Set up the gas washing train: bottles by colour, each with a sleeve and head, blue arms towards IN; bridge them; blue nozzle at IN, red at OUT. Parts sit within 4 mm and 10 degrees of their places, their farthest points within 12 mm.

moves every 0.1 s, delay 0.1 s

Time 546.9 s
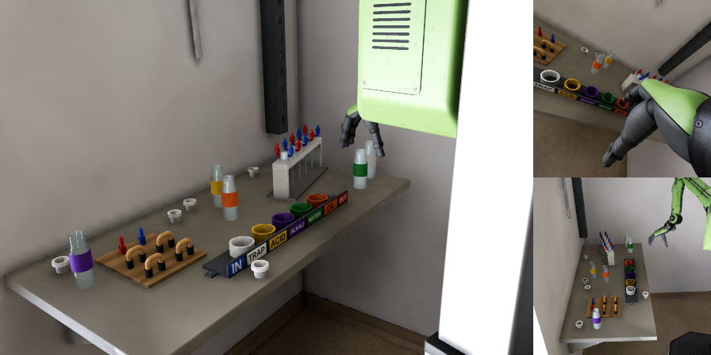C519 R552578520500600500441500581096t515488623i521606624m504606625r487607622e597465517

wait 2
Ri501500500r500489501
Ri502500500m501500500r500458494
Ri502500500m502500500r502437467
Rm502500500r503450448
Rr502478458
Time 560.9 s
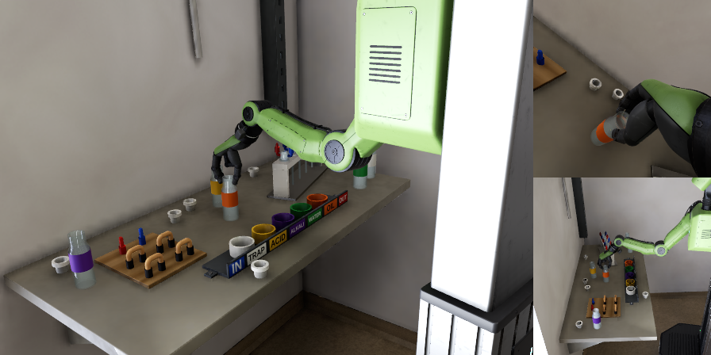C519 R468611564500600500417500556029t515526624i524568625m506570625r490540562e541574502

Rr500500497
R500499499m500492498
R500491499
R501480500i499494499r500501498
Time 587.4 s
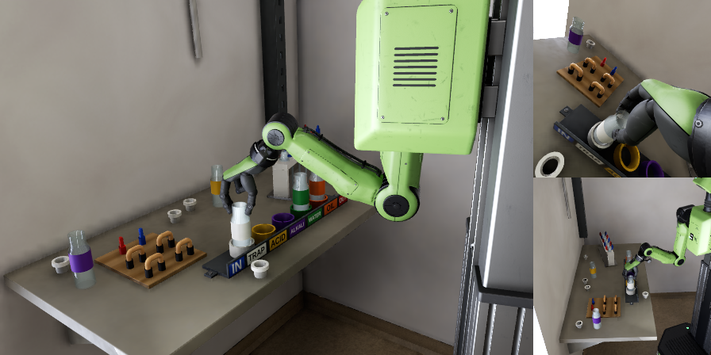C519 R480610509499600499413499549030t515524624i524569625m506569625r490543556e565596486

Rt500497500i500503500m500503500
Rt500496500i500504500m500504500
Rt500495500i500505500m500504500r500498504
Rt500497500i500503500r500499505
Rr500500506
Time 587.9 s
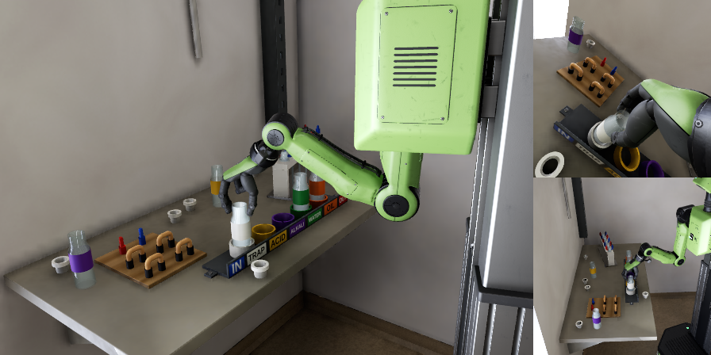C519 R480610509499600499413500549040t515519624i524575626m506574625r490542558e565596486

Rr500499506
Rr500499505
hold
hold
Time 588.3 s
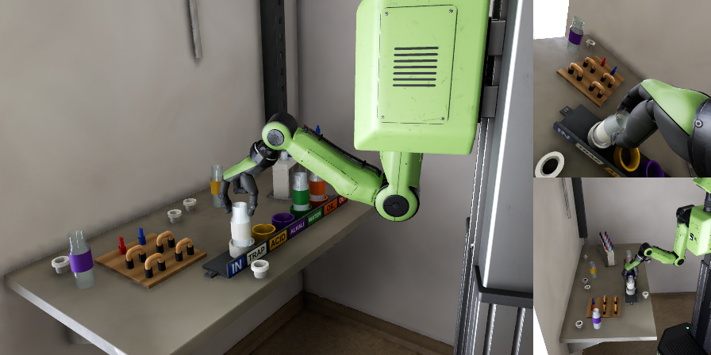C519 R480610509499600499413500549042t515519624i524575625m506575625r490541565e565596486

R499488500501499499500
R499477500r500499501
R496471499
R491474497500498500500t500496500i500504500m500504500
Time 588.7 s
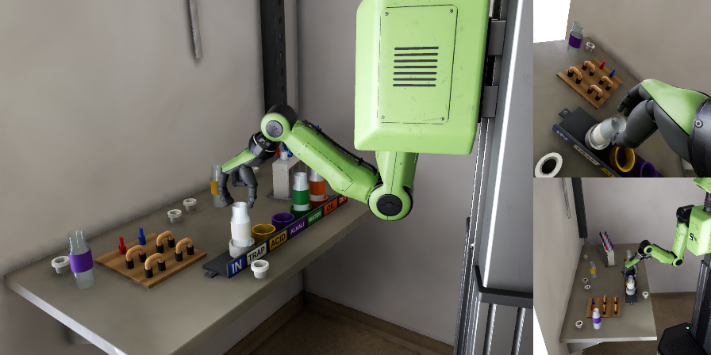C519 R479604509500600500412500548042t515519624i524575625m506575625r490540566e562596487

R478482494500494499500
R465491490500489499500
R455497487500486500500
R450501486500485500500
